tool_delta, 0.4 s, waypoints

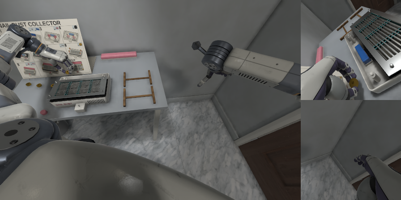R 298 410 422, 1 100 8, 84 -6 54, 96, tips 15 -29 113, 21 122 114, 4 122 115, -12 123 111, -29 119 90. L -485 450 530, -1 100 -1, -99 -1 -14, 16, tips 15 -31 124, 24 -64 126, 7 -62 125, -10 -41 57, -22 -41 52. Base. Head 23 54. Camera 521, 0 81 58, 100 0 0

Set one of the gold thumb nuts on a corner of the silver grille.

R500500500501500499500t500500500i500500500m500500499r500501500l500500500 L534427448501500486485t501487497i499509497m500505498r499499499l501501501 B500500500 E496500
